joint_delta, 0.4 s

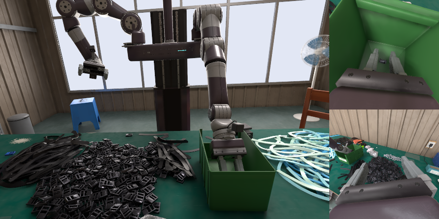R joints 76 55 26 122 -94 -79 140, 318 -320 315, 92 37 -15, 40 -88 27, 94. L joints 0 95 37 15 10 -16 172, 664 194 37, 76 4 -65, 5 -100 0, 33. Torso joints 860. Camera 1081 49 405, -94 -8 -33, -7 100 -6

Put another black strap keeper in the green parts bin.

R501500500500500500500500 L498175766635479426482500
